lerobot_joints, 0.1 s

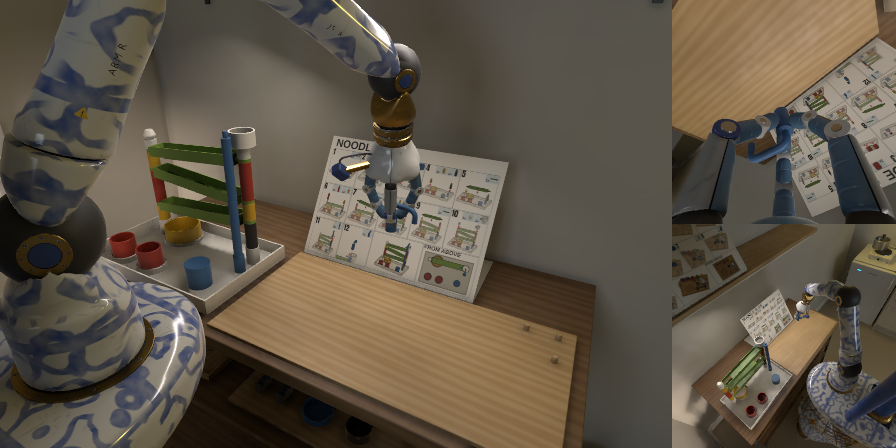R joints 33 22 1 103 13 46 -61, 498 -222 229, 24 6 -97, 91 34 24, 14, tips 0 -15 145, 13 7 145, -13 7 145. Torso joints 572. Base. Camera -151 -484 554, 78 45 -44, 50 -87 0
{"j1.pos": 33.0, "j2.pos": 22.3, "j3.pos": 1.2, "j4.pos": 102.9, "j5.pos": 13.4, "j6.pos": 45.7, "j7.pos": -61.1, "grip.pos": 10, "thumb_x.pos": 0.0, "thumb_y.pos": -15.2, "thumb_z.pos": 145.3, "index_x.pos": 13.1, "index_y.pos": 7.1, "index_z.pos": 145.2, "middle_x.pos": -13.5, "middle_y.pos": 7.5, "middle_z.pos": 145.2, "t1.pos": 571.9, "forward.pos": 0.0, "left.pos": 0.0, "turn_left.pos": 0.0}

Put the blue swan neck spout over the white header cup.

{"j1.pos": 32.3, "j2.pos": 18.4, "j3.pos": 5.3, "j4.pos": 104.3, "j5.pos": 12.8, "j6.pos": 50.5, "j7.pos": -69.5, "grip.pos": 0, "thumb_x.pos": 0.0, "thumb_y.pos": -1.4, "thumb_z.pos": 137.6, "index_x.pos": -3.9, "index_y.pos": -1.9, "index_z.pos": 135.2, "middle_x.pos": 3.4, "middle_y.pos": -1.4, "middle_z.pos": 135.4, "t1.pos": 571.9, "forward.pos": 0.1, "left.pos": 0.2, "turn_left.pos": 0.0}
